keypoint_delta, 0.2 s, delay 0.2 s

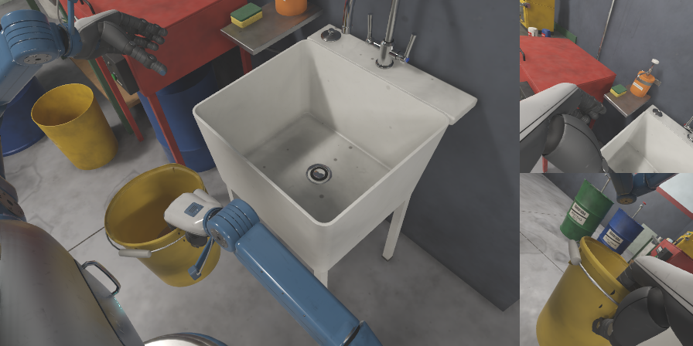R -273 867 468, -18 97 14, -77 -23 60, 0, tips 23 47 177, 35 68 177, 5 68 176, -18 74 173, -39 86 155. L -296 525 787, 77 63 9, 19 -8 -98, 136, tips 21 15 175, 30 -148 177, 6 -149 178, -18 -150 173, -40 -147 146. Camera 1630, -8 79 60, 99 10 0

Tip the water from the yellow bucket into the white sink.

R535395482492500500490499497t501541484i492482491m501497498r500498499l500498500 L500500499500500501500499501
